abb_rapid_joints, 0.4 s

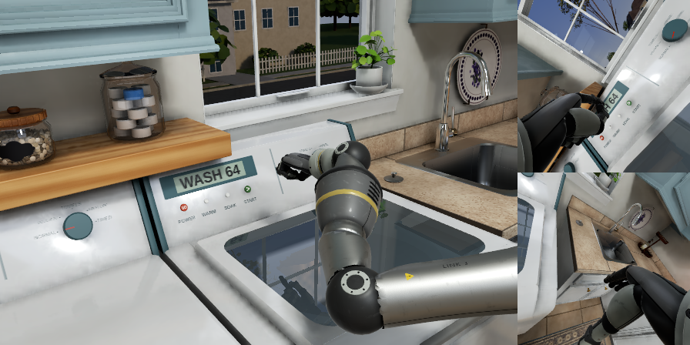R joints 133 12 -75 114 -99 107 -82, 498 74 1169, 0 0 -100, 100 0 0, 81, tips 13 -10 103, 18 89 104, 3 90 105, -11 90 102, -24 88 86. L joints -23 72 66 109 26 -72 42, 500 681 1117, 18 54 -82, -62 -58 -52, 0, tips 27 -65 80, 24 -92 102, 4 -34 53, -8 -32 49, -18 -31 45. Torso joints 184. Camera -462 530 1499, 92 20 -34, 20 -98 -5
T_ROB_R: MoveAbsJ [132.6,11.8,-74.8,113.6,-99.5,106.8,-81.7], vmax, fine, tool0;
T_ROB_R: g_MoveTo 80.6;
T_ROB_R: Set_thumb [12.5,-10.4,103.3];
T_ROB_R: Set_index [17.8,89.0,104.3];
T_ROB_R: Set_middle [3.3,89.6,105.3];
T_ROB_R: Set_ring [-10.5,89.9,102.2];
T_ROB_R: Set_little [-23.7,87.8,85.8];
T_ROB_L: MoveAbsJ [-22.6,72.3,65.9,108.8,25.9,-72.3,41.6], vmax, fine, tool0;
T_ROB_L: g_MoveTo 0.0;
T_ROB_L: Set_thumb [27.3,-65.3,79.5];
T_ROB_L: Set_index [24.3,-92.4,101.9];
T_ROB_L: Set_middle [4.4,-34.0,53.3];
T_ROB_L: Set_ring [-8.1,-31.6,49.0];
T_ROB_L: Set_little [-18.4,-31.2,45.5];
Set_torso [184.3];

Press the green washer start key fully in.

T_ROB_L: MoveAbsJ [-22.3,72.0,66.8,109.9,26.4,-73.8,40.7], vmax, fine, tool0;
T_ROB_L: Set_thumb [27.2,-65.3,79.5];
T_ROB_L: Set_index [24.4,-92.9,101.7];
T_ROB_L: Set_middle [4.4,-34.0,53.2];
T_ROB_L: Set_ring [-8.1,-32.1,49.1];
T_ROB_L: Set_little [-18.3,-31.2,45.4];
